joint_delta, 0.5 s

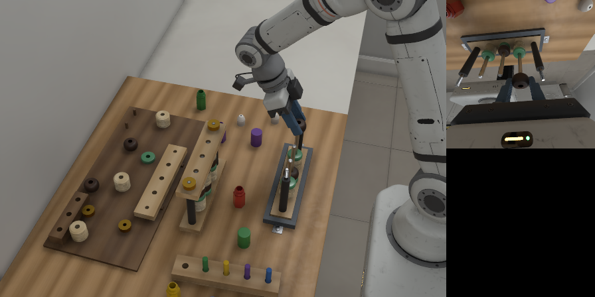R joints 24 22 116 -12 69 -17, 373 -183 169, -48 0 -87, 1 -100 -1, 36. Torso joints 509. Base. Camera 274 777 1082, 19 -66 -72, -96 -27 -1

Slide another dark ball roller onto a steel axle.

R500521507497472507465
